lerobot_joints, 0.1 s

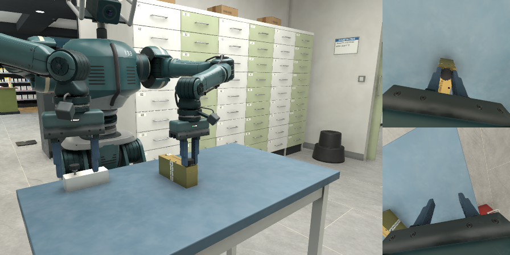R joints 105 44 -114 93 -80 76 -126, 498 -238 129, 0 0 -100, -16 -99 0, 58. L joints 89 23 -101 89 -91 79 -116, 479 74 78, 0 0 -100, -4 -100 0, 25. Torso joints 429. Base. Camera 1056 -373 320, -77 61 -19, 62 79 0
{"right_j1.pos": 105.0, "right_j2.pos": 44.0, "right_j3.pos": -114.4, "right_j4.pos": 92.9, "right_j5.pos": -79.6, "right_j6.pos": 76.0, "right_j7.pos": -125.6, "right_grip.pos": 53, "left_j1.pos": 89.0, "left_j2.pos": 23.5, "left_j3.pos": -100.8, "left_j4.pos": 89.5, "left_j5.pos": -91.0, "left_j6.pos": 78.9, "left_j7.pos": -116.3, "left_grip.pos": 23, "t1.pos": 428.7, "forward.pos": 0.0, "left.pos": 0.0, "turn_left.pos": 0.0}

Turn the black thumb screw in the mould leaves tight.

{"right_j1.pos": 105.0, "right_j2.pos": 44.0, "right_j3.pos": -114.4, "right_j4.pos": 92.9, "right_j5.pos": -79.6, "right_j6.pos": 76.0, "right_j7.pos": -125.7, "right_grip.pos": 53, "left_j1.pos": 88.9, "left_j2.pos": 23.5, "left_j3.pos": -100.8, "left_j4.pos": 89.5, "left_j5.pos": -91.0, "left_j6.pos": 78.9, "left_j7.pos": -120.7, "left_grip.pos": 13, "t1.pos": 428.7, "forward.pos": 0.1, "left.pos": 0.2, "turn_left.pos": 0.0}
